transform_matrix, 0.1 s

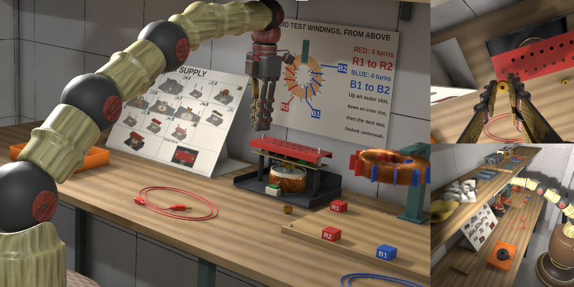R 822 59 172, -1 0 -100, -28 -96 0, 19. Base. Camera -681 -995 585, 76 60 -25, 63 -77 6
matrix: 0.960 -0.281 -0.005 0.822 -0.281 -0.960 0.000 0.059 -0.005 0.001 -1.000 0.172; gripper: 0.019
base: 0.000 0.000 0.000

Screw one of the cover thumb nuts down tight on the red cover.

matrix: 0.959 -0.282 -0.005 0.821 -0.282 -0.959 0.000 0.059 -0.005 0.001 -1.000 0.171; gripper: 0.010
